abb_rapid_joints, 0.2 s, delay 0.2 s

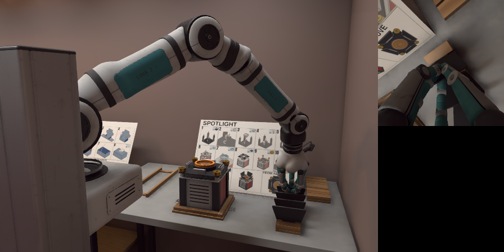R joints 41 54 76 18 38 126, 621 -423 879, 29 0 -96, -96 0 -29, 12, tips 0 -9 148, 9 -2 151, 9 14 147, -8 14 147, -10 -2 150. Torso joints 703. Base. Camera -399 -443 1262, 92 36 -17, 36 -93 -1
MoveAbsJ [40.9,53.5,76.1,17.8,38.5,126.1], vmax, fine, tool0;
g_MoveTo 11.8;
Set_thumb [0.0,-8.5,148.1];
Set_index [8.9,-1.8,151.1];
Set_middle [8.9,14.3,146.9];
Set_ring [-8.4,14.1,147.2];
Set_little [-9.7,-2.1,149.7];
Set_torso [703.0];
Set_base [0.0,0.0,0.0];

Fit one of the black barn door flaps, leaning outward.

MoveAbsJ [40.9,51.5,76.6,17.2,39.9,126.8], vmax, fine, tool0;
g_MoveTo 0.0;
Set_thumb [0.0,-3.5,144.3];
Set_index [0.2,1.2,145.4];
Set_middle [6.4,8.5,144.1];
Set_ring [-5.6,8.1,144.1];
Set_little [-3.1,-1.0,143.6];
Set_base [-0.2,0.2,0.0];
